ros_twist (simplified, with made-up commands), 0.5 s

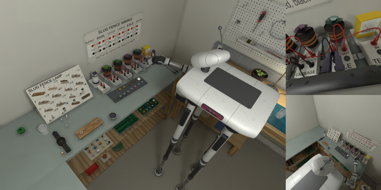R 830 -253 932, 85 -2 -53, -3 -100 -1, 10. Base. Camera -95 968 2166, 39 -53 -76, -74 -67 9

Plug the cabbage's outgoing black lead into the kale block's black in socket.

twist: {linear: {x: 0.001, y: 0.001, z: -0.028}, angular: {x: 0.00, y: 0.07, z: -0.01}}
gripper: {position: 0.000}
cmd_vel: {linear: {x: 0.000, y: 0.000}, angular: {z: 0.000}}
